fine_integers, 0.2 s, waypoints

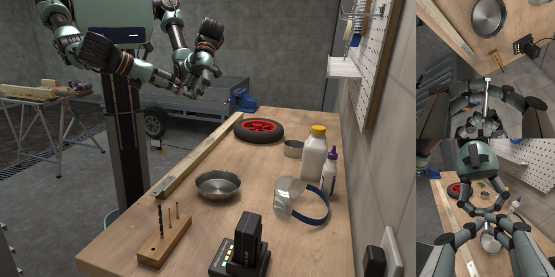R 641 100 1223, -9 87 -48, 95 22 21, 1, tips 0 -13 145, 12 7 146, -12 4 146. L 637 152 1186, 40 -43 -81, 91 28 30, 1, tips 0 11 129, 12 -7 130, -12 -7 129. Camera 1409 -112 1390, -86 35 -38, 38 93 0
64146,9972,122328,-12859,-18430,-10014,108,0,-1261,14461,1151,733,14561,-1151,382,14597,63734,15204,118617,15892,19594,-1167,73,0,1113,12891,1151,-657,12971,-1152,-682,12944

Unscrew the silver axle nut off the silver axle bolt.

64106,9979,122358,-8460,-22125,-12458,0,0,-446,14075,1151,151,14309,-1151,-176,14368,63765,15180,118611,15808,19669,-1162,32,0,-276,11909,1152,526,12212,-1151,575,12088
